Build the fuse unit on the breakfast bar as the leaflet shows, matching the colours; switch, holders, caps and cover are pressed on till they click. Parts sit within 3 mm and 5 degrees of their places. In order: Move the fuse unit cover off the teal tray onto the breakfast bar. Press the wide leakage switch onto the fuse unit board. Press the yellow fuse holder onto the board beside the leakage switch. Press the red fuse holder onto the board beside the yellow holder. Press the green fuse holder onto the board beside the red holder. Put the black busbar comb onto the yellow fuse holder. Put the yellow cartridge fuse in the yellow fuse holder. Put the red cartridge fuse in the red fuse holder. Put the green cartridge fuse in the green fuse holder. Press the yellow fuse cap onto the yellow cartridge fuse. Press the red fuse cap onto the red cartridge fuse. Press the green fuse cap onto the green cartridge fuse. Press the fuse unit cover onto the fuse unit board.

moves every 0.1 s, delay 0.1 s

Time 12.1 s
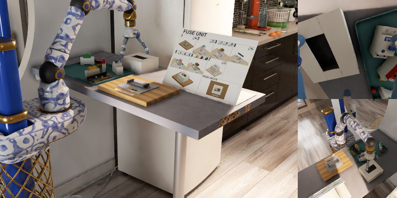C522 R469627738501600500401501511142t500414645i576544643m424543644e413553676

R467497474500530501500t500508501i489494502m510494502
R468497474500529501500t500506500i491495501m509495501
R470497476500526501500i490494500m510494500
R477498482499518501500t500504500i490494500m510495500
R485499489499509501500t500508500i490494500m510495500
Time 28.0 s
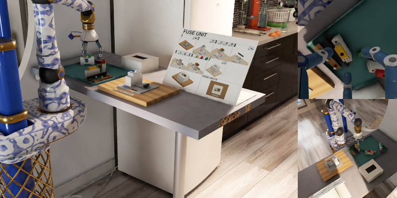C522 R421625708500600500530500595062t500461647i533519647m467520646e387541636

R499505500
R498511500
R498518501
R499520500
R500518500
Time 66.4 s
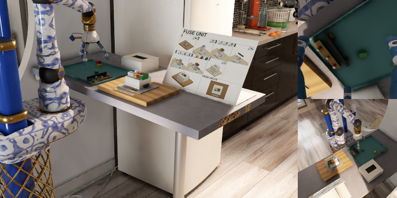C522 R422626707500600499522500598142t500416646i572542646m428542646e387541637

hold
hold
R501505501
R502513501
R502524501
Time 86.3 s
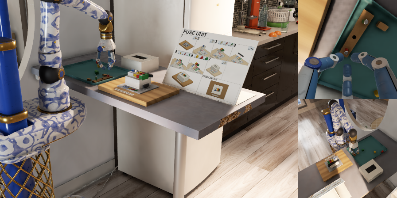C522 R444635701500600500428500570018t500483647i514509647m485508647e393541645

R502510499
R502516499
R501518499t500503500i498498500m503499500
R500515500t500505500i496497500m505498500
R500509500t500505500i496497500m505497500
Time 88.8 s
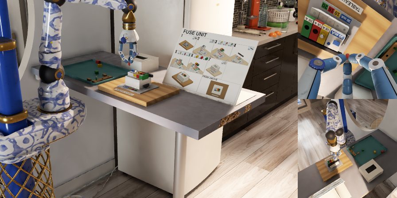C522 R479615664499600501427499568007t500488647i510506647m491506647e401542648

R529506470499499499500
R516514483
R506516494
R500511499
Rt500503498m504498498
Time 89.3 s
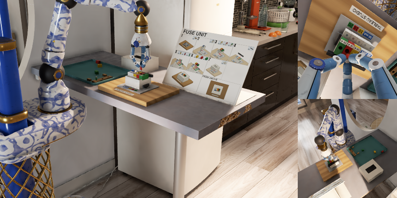C522 R489618653500600500426500568007t500488647i510506647m491506647e408544653

hold
hold
R500502500499500499500
R500504499499500498500
R500503499
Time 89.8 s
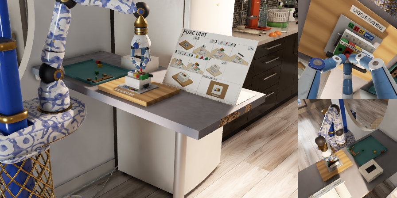C522 R489620653501600499426501568007t500488646i510506647m491506647e407544653

hold
R500500500
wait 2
R500501500
R500502499
R500503499
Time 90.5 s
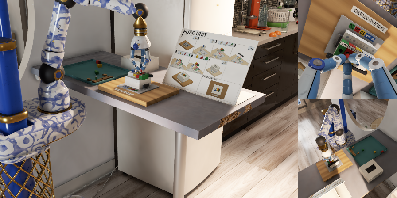C522 R489621653502600499426502568007t500488646i510506647m491506647e407544652

R500504500
R499505500
R499506500
R500506500
R500506500
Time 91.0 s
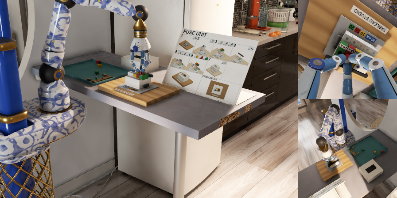C522 R489623653502600499426502568007t500489646i510506646m491506647e407544653

R500504500
hold
hold
Rt500502499i497498498m503498498
Rt500501500i499499500m501499500
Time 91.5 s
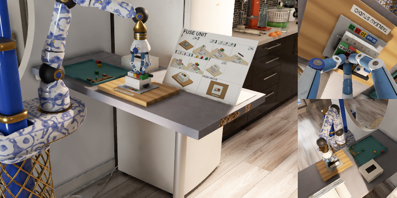C522 R489625653502600499426502568007t500488646i510506646m491506647e408544653

Rt500499500i501500500m499500500
Rt500499500i501501500m499501500
Rt500498500i502501500m498501500
Rt500497500i502502500m498501500
Ri503502500m497502500
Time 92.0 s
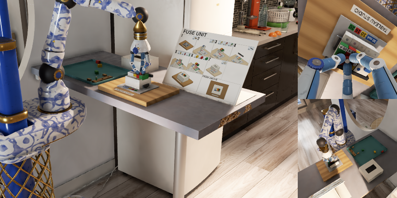C522 R489625653502600499426502568011t500486646i512506647m489507647e408544653

Rt500498500
Rm498501500
Rt500499500
R500499500t500498500i502501500m498501500
R500494500t500498500
R499488501
R492482505t500499500
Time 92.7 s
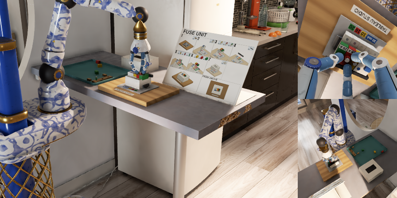C522 R489624653502600499426502568019t500483646i515509647m485509647e408544653

R482480511t500502500i498499500m502499500
R466490519t500503499i495498498m505497498
R454503527t500502500i498499500m502499500
R449512530500500501500t500502499i497498498m503498498
R448516530t500500501i501500501m499501501
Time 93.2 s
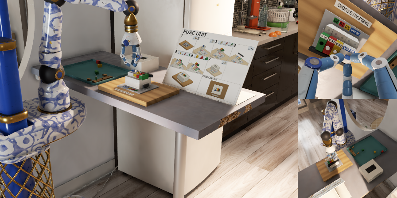C522 R473619662503600499427503568014t500484646i513508646m488507646e393541638

R448518530501501502500
R448518530m498501501
R449518530
R450518529e494502485
R455516526501501502500e498502489
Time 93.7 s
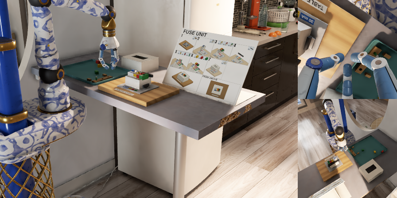C522 R449627676502600499427502569016t500484647i514508647m487508647e386542628

R462514522
R473510515
R483506510
hold
R498501501
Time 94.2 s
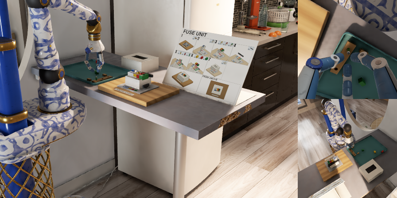C522 R431633687500600500428501569016t500484647i514508647m486508647e385542625

hold
R500500500500500500500
hold
R500501500
R501505500
R502510499
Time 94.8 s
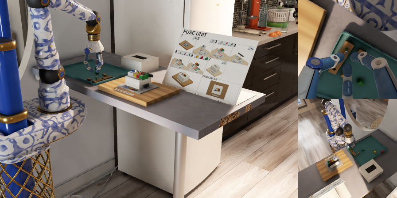C522 R431634687500600500428500569016t500484647i514508647m486508647e385542625

R501516499
R500519499t500504500i497499500m503498500
R500515500t500506500i495498500m504497500
R501509500t500506500i495497500m505497500
Rt500506500i495497500m505497500
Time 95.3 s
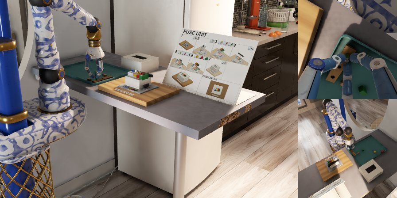C522 R431642687500600500428500569009t500489647i511507647m489506647e387542629

Rt500506500i495497500m505497500
Rt500503498i496498497m504498497
Rt500503497i495497496m505497496
Ri495497496
hold
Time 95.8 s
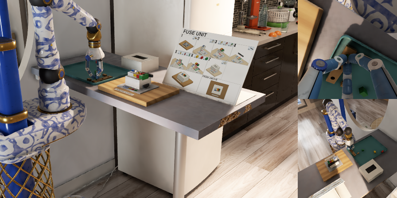C522 R432642686500600500428500569005t500491647i510505647m490505647e387542629

Ri495498498m504498498
hold
R500499500
R500495500
R501490500
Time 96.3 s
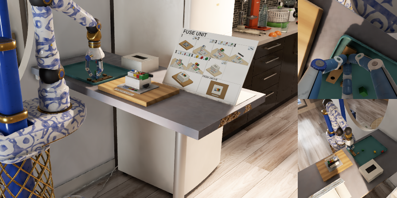C522 R432642686500600500428500569005t500491647i509505647m490505647e387542629

R505481497
R512474493
R526471485
R540472478
R548475473
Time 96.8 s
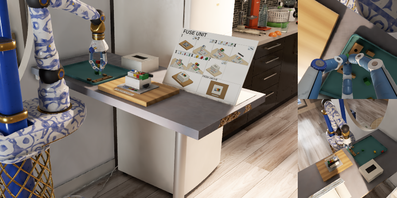C522 R442629680500600500428500569005t500491647i509505647m490505647e386542625

R550477471499499500500
R550478470
R551479470
R552479469
R553479469500499499500
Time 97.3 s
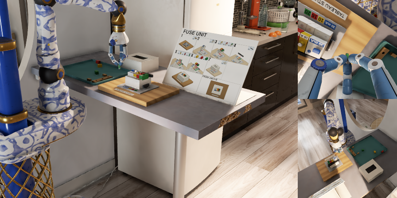C522 R466618666499600500427499569005t500491647i509505647m490505647e390541633

R553481469
R551486470
R542499475
R531511482499500499500
R516516490
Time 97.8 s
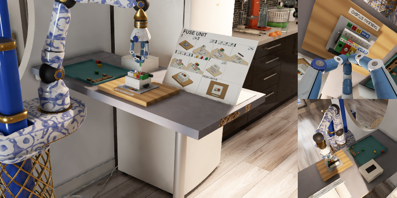C522 R490613652499600500426499568005t500491646i509505647m490505647e407544652

R506515496
R500509500
R500503500
R500501500
hold
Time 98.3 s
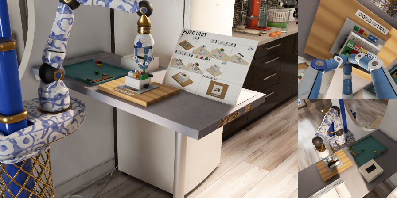C522 R493618650500600500426500568005t500491646i509505647m490505647e411545655

hold
R501502500501500502500
R501504499502500503500
R501505499503500504500
R501505499503500503500
R501503499502500502500t500503499i494498497
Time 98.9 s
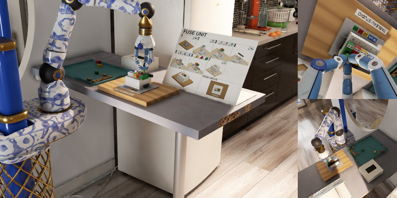C522 R493619650496600502426496567005t500491646i509505647m490505647e414547656

hold
hold
R500500499
R500501499
R500503499
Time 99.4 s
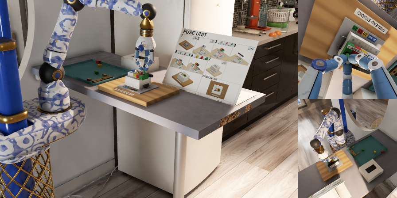C522 R493620649495600504426493567005t500491647i509506647m490505647e416547657

R499504500
R499506500
R500508500
R500509500
R500509500
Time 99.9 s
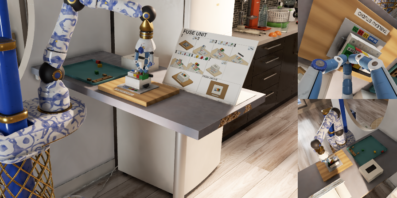C522 R493623649494600504426493567005t500491647i509506647m490505647e416547657

hold
hold
hold
Rt500501499i497499499m502499499
Rt500501500i499500500m501500500
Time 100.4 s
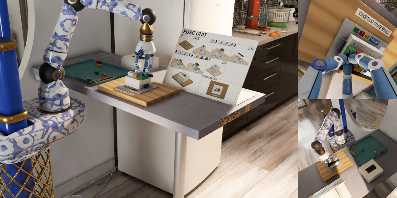C522 R493625649495600504426493567005t500491647i509506647m490506647e416547657

Rt500499500i501501500m499500500
R500500500t500498500i502501500m499501500
Rt500497500m498501500
Rt500497500i502501500m497502500
Rt500495500i503501500
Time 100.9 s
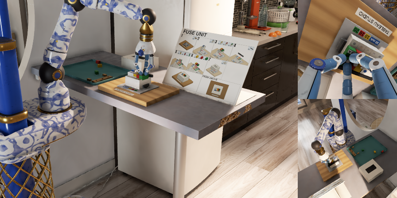C522 R493625649495600504426493567010t500488647i511507647m488507647e416547657

hold
hold
hold
R500496500t500499500i502501500m499501500
R500490500
R496485507500501500500
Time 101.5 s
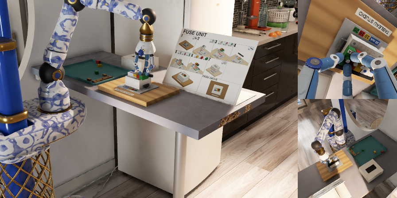C522 R493625649495600504426493567016t500484647i514508647m486508647e416547657

R488483518500503500500
R480487530501511500500t500495500i504502500m496502500
R475496538502521499500t500493500i505503500m494503500
R474503541503528498500
R473506541503530498500
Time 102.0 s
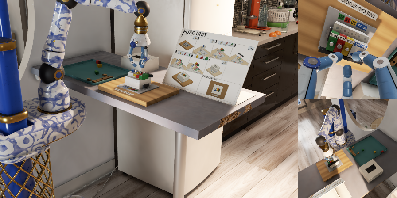C522 R486618661497600506438493578025t500479647i518510647m483510647e407544653

R474507540503531498500
R474508539503532497500
R474508540503532497500
R474508540502532497500
R474508540501532497500
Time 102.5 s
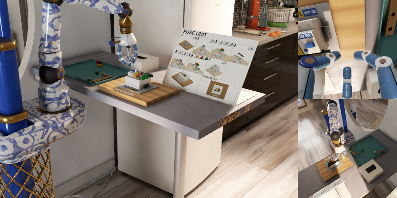C522 R472622682507599510490491599031t500476647i520512647m479512647e395541643

R475508539501532496500
R474508539501532496500
R474508540501532497500
R475508541500532497500
R475508541500532496500
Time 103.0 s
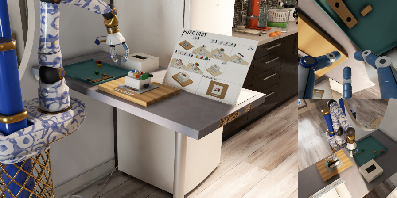C522 R457627705518598502551489586031t500476647i520512647m479512647e394541647

R475508540499532496500
R475508539499532497500e497507541
R476508540499532497500
R475507541498531497500
R476508541498532498500
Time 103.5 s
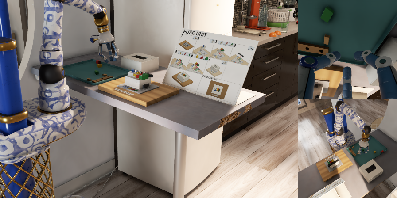C522 R445631725522597488586487549031t500476647i520512647m479512647e393544664

R476508541498532498500
R476508540498529498500
R477508539498524499500
R480507533499517499500
R486505523500508500500
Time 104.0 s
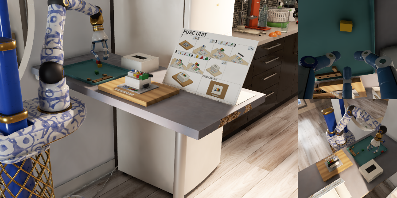C522 R432636745514595473599485499031t500476647i520512647m479512647e390556689

R492502512500503500500
hold
R500500501
hold
hold
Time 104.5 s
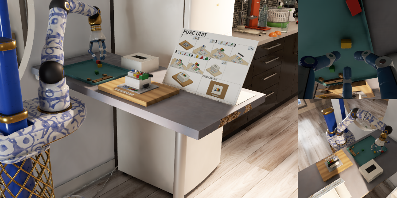C522 R428637752513595471598484491031t500476647i520512647m479512647e389561695

R499505500501499500500
R498510500
R498516500500499500500
R499519500t500504500i496498500m504498500
R500515500500499500500t500503499i496498499m504498499
